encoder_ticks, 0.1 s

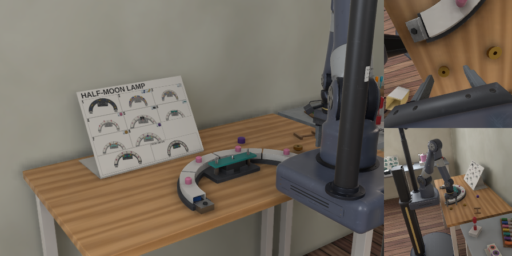R joints 39 35 126 0 20 -129, 267 -169 50, 0 0 -100, 100 0 0, 75. Torso joints 580. Base. Camera -697 984 612, 80 -51 -32, -55 -84 -1
2495,2448,3476,2048,2270,577,75,580,0,0,2048

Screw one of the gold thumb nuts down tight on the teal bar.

2495,2453,3474,2048,2269,577,75,580,0,0,2048
